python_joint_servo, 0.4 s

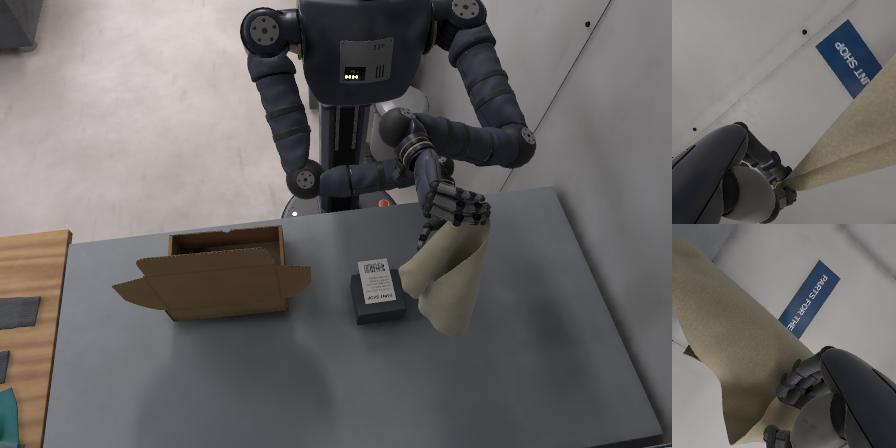R joints 54 -7 -85 87 -39 -98 -3, 564 76 272, 70 -72 -1, 72 69 7, 31, tips 15 24 124, 21 70 126, 4 70 125, -13 71 121, -28 73 109. L joints 77 12 -62 104 -19 -99 -26, 626 90 524, 60 80 5, -79 60 -9, 0, tips 13 -41 124, 21 -49 125, 5 -50 125, -12 -47 121, -28 -49 110. Torso joints 799. Base. Camera 986 -214 1196, -49 9 -87, 14 99 3
right.servo_j([0.948, -0.114, -1.485, 1.515, -0.683, -1.718, -0.052])
right.gripper.move(0.031)
right.move_thumb(0.015, 0.024, 0.124)
right.move_index(0.021, 0.070, 0.126)
right.move_middle(0.004, 0.070, 0.125)
right.move_ring(-0.013, 0.071, 0.121)
right.move_little(-0.028, 0.073, 0.109)
left.servo_j([1.338, 0.203, -1.091, 1.811, -0.328, -1.729, -0.455])
left.gripper.move(0.000)
left.move_thumb(0.013, -0.041, 0.124)
left.move_index(0.021, -0.049, 0.125)
left.move_middle(0.005, -0.050, 0.125)
left.move_ring(-0.012, -0.047, 0.121)
left.move_little(-0.028, -0.049, 0.110)
torso.move(0.799)
base.move(0.000, 0.000, 0.000)

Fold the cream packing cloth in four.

right.servo_j([0.957, -0.078, -1.493, 1.558, -0.670, -1.732, -0.050])
right.gripper.move(0.030)
left.servo_j([1.340, 0.203, -1.090, 1.810, -0.326, -1.730, -0.456])
left.move_thumb(0.020, -0.074, 0.107)
left.move_index(0.019, -0.028, 0.115)
left.move_middle(0.005, -0.040, 0.120)
